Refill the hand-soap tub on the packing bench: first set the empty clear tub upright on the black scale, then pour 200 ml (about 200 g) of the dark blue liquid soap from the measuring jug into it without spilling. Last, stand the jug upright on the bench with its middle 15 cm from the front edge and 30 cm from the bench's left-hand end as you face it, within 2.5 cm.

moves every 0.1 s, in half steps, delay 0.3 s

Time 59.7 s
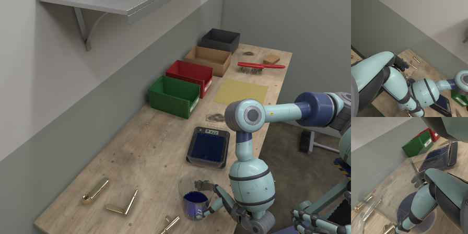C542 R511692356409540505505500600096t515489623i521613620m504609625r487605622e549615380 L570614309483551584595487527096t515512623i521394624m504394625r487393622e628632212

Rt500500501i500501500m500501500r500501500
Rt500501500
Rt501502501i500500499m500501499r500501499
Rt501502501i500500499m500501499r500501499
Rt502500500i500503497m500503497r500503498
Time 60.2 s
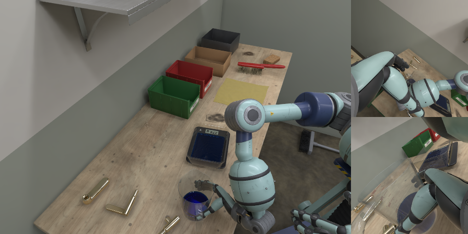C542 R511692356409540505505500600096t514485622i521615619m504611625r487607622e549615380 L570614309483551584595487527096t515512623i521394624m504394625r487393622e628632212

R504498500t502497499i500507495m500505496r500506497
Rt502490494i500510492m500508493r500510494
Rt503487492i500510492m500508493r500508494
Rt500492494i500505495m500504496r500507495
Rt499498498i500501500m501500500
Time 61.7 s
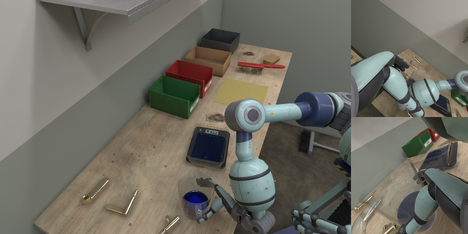C542 R511692356409540505505500600096t515474615i521621614m504620617r487620613e549615380 L570614309483551584595487527096t515512623i521394624m504394625r487393622e628632212

R510498503500498498500
R518498504500494496500
R528498506501490494500
R542494506500492496500
R556490505500496498500
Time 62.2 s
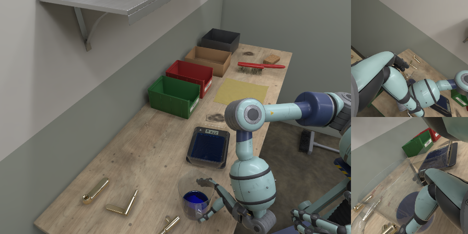C542 R512692356409542503503500600096t515475615i521619616m504620617r487620613e549614381 L570614309483551584595487527096t515512623i521394624m504394625r487393622e628632212

R566480502
R570466500
R566448500500500500500
R560434501e513456493
R552428502e519440492
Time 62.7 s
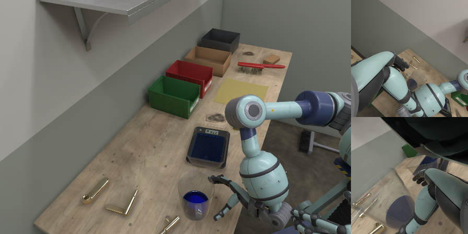C542 R527688356410544499499500600096t515475615i521619616m504620617r487620613e550612381 L570614309483551584595487527096t515512623i521394624m504394625r487393622e628632212

R544432502e523438490
R536440499e520446496
R528452498e516460499
R520468502e510474503
R512480501e506486503
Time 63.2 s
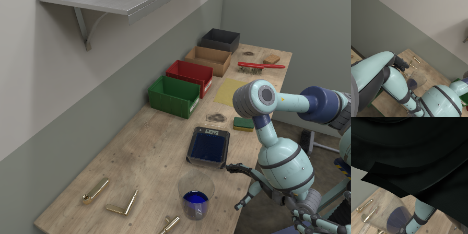C542 R539670356410544498498501600096t515475615i521619616m504620617r487620613e555597379 L570613309483551584595487527096t515512623i521394624m504394625r487393622e628632212

R508492501
hold
R504498500
hold
hold
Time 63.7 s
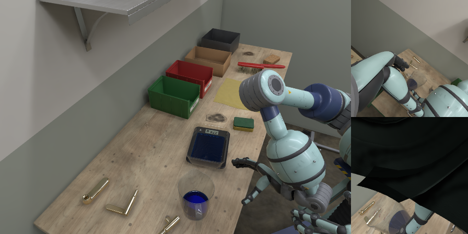C542 R542666356410544499499501600096t515475615i521619616m504620617r487620613e557592379 L570614309483551584595487527096t515512623i521394624m504394625r487393622e628632212

hold
hold
hold
hold
hold
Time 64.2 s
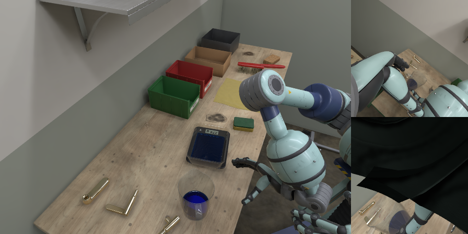C542 R542665356410544499499501600096t515475615i521619616m504620617r487620613e557592379 L570614309483551584595487527096t515512623i521394624m504394625r487393622e628632212

hold
hold
hold
hold
hold
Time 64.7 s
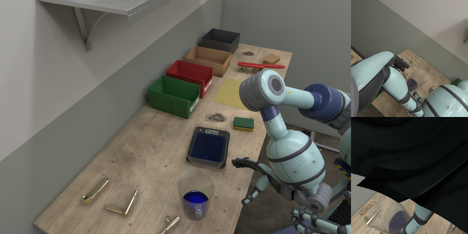C542 R542665356410544499499501600096t515475615i521619616m504620617r487620613e557592379 L570614309483551584595487527096t515512623i521394624m504394625r487393622e628632212

hold
hold
hold
hold
hold
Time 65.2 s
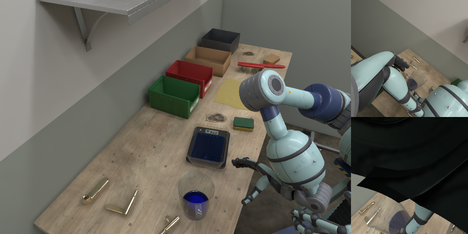C542 R542665356410544499499501600096t515475615i521619616m504620617r487620613e557592379 L570614309483551584595487527096t515512623i521394624m504394625r487393622e628632212

done
